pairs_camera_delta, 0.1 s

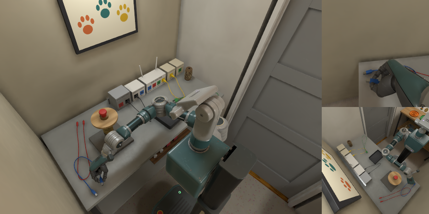R -298 364 899, 12 93 34, -97 18 -15, 0, tips 16 36 123, 17 58 125, 7 44 64, -10 41 57, -21 40 52. Base. Camera 961, 2 -69 -73

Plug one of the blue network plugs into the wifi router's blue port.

position x=+24 y=-28 z=+1 rotation rx=-1.4 ry=+8.3 rz=+3.1 grip=-1 thumb thumb_x=+2 thumb_y=+17 thumb_z=-6 index index_x=+2 index_y=-17 index_z=-7 middle middle_x=+0 middle_y=+1 middle_z=-1 ring ring_x=-1 ring_y=+1 ring_z=+0 little little_x=+0 little_y=+1 little_z=-1 | base forward=+0 left=+0 turn_left=+0.0
